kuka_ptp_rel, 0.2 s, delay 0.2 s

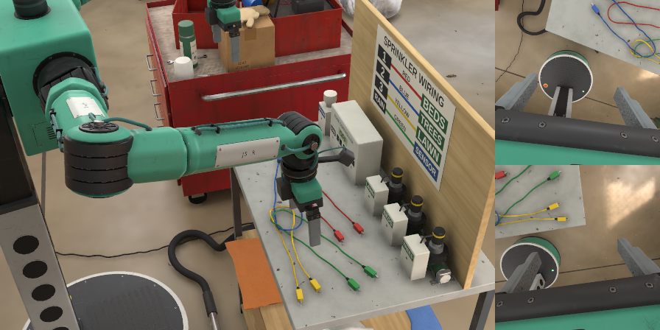R joints 17 109 -29 109 100 -71 19, 422 -610 290, 6 -6 -100, -15 -99 6, 110. L joints 101 14 -84 100 -78 97 -93, 499 -38 391, 0 0 -100, 0 -100 0, 110. Torso joints 767. Base. Camera -29 -1411 1167, 30 72 -62, 91 -41 -4

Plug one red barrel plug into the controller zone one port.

R: PTP_REL {A1 6.42, A2 -3.17, A3 -7.85, A4 0.44, A5 -8.01, A6 2.35, A7 8.24}
